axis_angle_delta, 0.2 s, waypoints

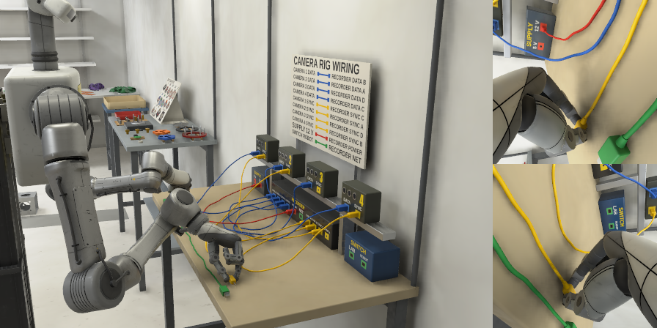R 451 -305 16, -3 -64 -77, 100 -4 0, 1, tips 17 39 133, 19 63 135, 7 48 73, -11 43 65. L 481 388 15, 3 64 -77, -100 4 0, 0, tips 17 -39 134, 18 -63 135, 7 -47 73, -11 -44 65. Base. Camera 57 -1441 652, 35 90 -27, 93 -36 0

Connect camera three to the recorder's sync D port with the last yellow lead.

right position: 0.0 0.1 -0.1; rotation: -0.01 -0.96 0.29 0.8; gripper: 0.0; thumb: 0.2 1.6 -0.6; index: 0.1 -1.7 -0.7; middle: 0.0 0.0 -0.3; ring: 0.0 0.1 -0.3
left position: 0.0 -0.1 0.0; rotation: 0.38 -0.44 -0.81 0.5; gripper: 0.0; thumb: 0.4 -3.4 -1.7; index: 0.7 3.5 -1.9; middle: 0.0 0.0 -0.1; ring: 0.0 -0.1 -0.3
base: 0.0 -0.1 0.0
